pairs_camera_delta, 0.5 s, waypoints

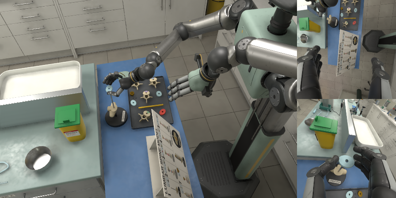R -202 -59 1300, -83 30 47, -16 -93 32, 36, tips 0 -29 144, 23 26 146, 0 25 146, -23 28 147. L 153 -20 934, -24 39 89, 97 2 25, 126, tips 0 76 145, 23 -74 147, 0 -74 147, -23 -74 147. Base. Camera 1274, -4 -61 -79

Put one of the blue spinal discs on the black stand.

R: position x=+5 y=+66 z=+86 rotation rx=+0.0 ry=+0.0 rz=+0.0 grip=-2 thumb thumb_x=+0 thumb_y=+2 thumb_z=+0 ring ring_x=+0 ring_y=-3 ring_z=+0 | L: position x=-1 y=+0 z=+0 | base forward=+0 left=+0 turn_left=+0.0
